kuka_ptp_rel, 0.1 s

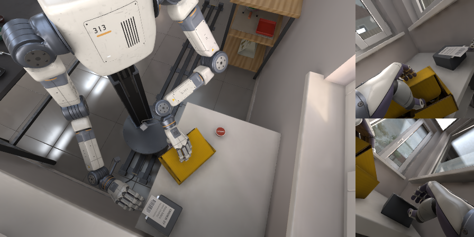R joints -5 8 12 69 -43 55 47, 520 -244 78, 82 39 -42, 38 18 91, 24, tips 15 27 125, 21 67 125, 4 66 125, -13 67 122, -27 69 110. L joints 31 24 -85 107 -26 -78 99, 455 -8 111, 37 -16 -91, -93 -9 -36, 67, tips 15 -5 124, 22 -85 126, 4 -87 125, -13 -87 121, -28 -82 109. Torso joints 875. Base. Camera 609 -113 923, -33 23 -91, 57 82 0

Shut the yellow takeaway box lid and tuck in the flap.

R: GRIP(24.3)
L: PTP_REL {A1 0.22, A2 0.07, A3 0.87, A4 0.36, A5 2.81, A6 0.10, A7 -0.95}
L: GRIP(53.5)
L: SET_thumb({thumb_x 0.7, thumb_y 1.7, thumb_z -0.2})
L: SET_middle({middle_x -0.1, middle_y -1.4, middle_z 0.1})
